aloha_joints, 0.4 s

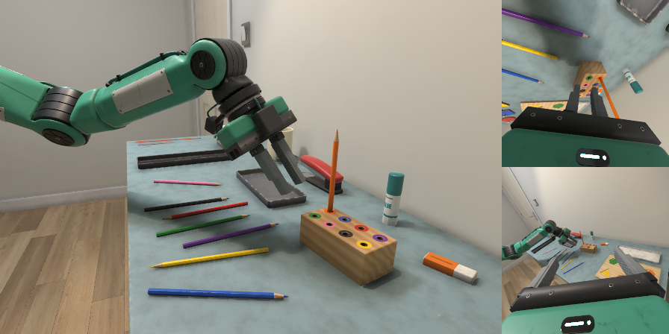R joints 17 37 42 114 -86 91 -25, 507 -474 1104, 73 65 -22, 65 -75 -7, 110. L joints 62 1 -51 67 43 -74 -30, 769 -91 886, 42 -38 -82, 90 28 33, 21. Torso joints 574. Camera 552 -484 1050, 34 89 -30, 93 -36 0
[1.077, 0.021, -0.886, 1.166, 0.750, -1.291, -0.520, 0.19, 0.301, 0.651, 0.727, 1.986, -1.502, 1.585, -0.429, 1.00, 0.574]

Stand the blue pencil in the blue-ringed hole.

[1.169, 0.006, -1.033, 1.140, 0.877, -1.411, -1.042, 0.19, 0.301, 0.651, 0.727, 1.987, -1.502, 1.585, -0.428, 1.00, 0.574]
